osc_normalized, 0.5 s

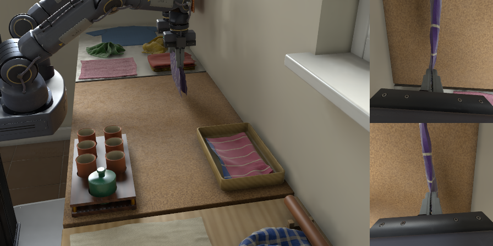R 599 -67 169, 0 0 -100, 100 -8 0, 2. L 612 119 170, 0 0 -100, -100 8 0, 2. Base. Camera 251 -1502 676, 22 86 -45, 97 -25 -1

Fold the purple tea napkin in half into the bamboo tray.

[-0.084, -0.267, 0.042, 0.000, 0.000, 0.000, 0.92, -0.083, -0.267, 0.044, 0.000, 0.000, 0.000, 0.93, 0.000, 0.000, 0.000]
